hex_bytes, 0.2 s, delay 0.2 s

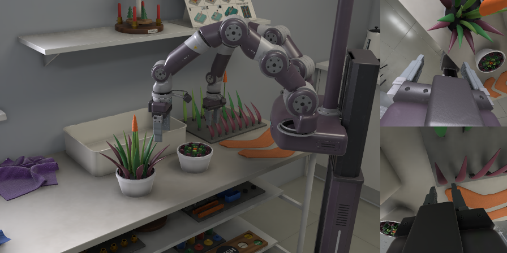R 127 822 2024, 0 100 0, 78 0 63, 38. L -84 638 1459, 0 100 0, 20 0 98, 94. Base. Camera 922, 1 39 92, 100 -2 0

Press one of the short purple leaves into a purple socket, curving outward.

7F980088D800800800996800800800800800800000800800800
